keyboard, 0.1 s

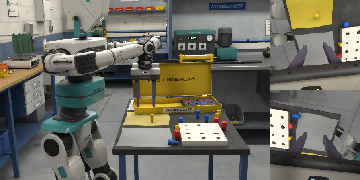R 39 397 1451, 0 100 0, -100 0 5, 60. L 46 397 1601, 0 100 0, 100 0 -6, 60. Base. Camera 576, -1 22 98, 100 3 0

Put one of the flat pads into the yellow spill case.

R> w1 B 1 0 -0.4
